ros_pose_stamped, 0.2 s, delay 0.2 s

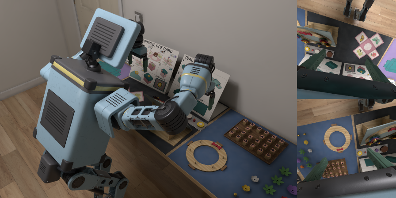R 378 -463 1127, 0 0 -100, 0 100 0, 110. L 361 -56 1160, 0 0 -100, 0 100 0, 110. Base. Camera -454 -1014 1917, 53 58 -62, 72 -70 -3
right_pose: {position: {x: 0.3783, y: -0.4626, z: 1.1273}, orientation: {x: 0.000, y: 1.000, z: 0.000, w: 0.001}}
right_gripper: {position: 0.1100}
left_pose: {position: {x: 0.3612, y: -0.0555, z: 1.1596}, orientation: {x: -0.001, y: 1.000, z: -0.001, w: 0.001}}
left_gripper: {position: 0.1100}
base: {forward: 0.0000, left: 0.0000, turn_left: 0.000}

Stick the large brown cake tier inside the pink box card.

right_pose: {position: {x: 0.3784, y: -0.4630, z: 1.1271}, orientation: {x: 0.000, y: 1.000, z: 0.000, w: 0.001}}
left_pose: {position: {x: 0.3613, y: -0.0559, z: 1.1595}, orientation: {x: -0.001, y: 1.000, z: -0.001, w: 0.001}}
base: {forward: 0.0094, left: -0.0697, turn_left: -0.012}
